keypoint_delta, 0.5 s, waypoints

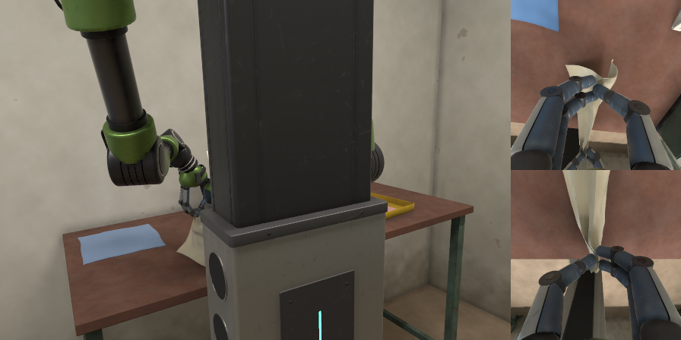R -106 361 970, -1 100 0, 83 1 56, 0, tips 0 -7 142, 12 9 144, -12 9 145. L -204 360 1135, 0 100 0, 84 0 54, 0, tips 0 4 142, 12 -9 146, -12 -2 143. Base. Camera 474, -1 20 98, 100 4 0

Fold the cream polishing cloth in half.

R493459501503500500503499500t500512493i500489495m500488495 L498458504505501502497501499t500487493i500515494m500508496 B500500500
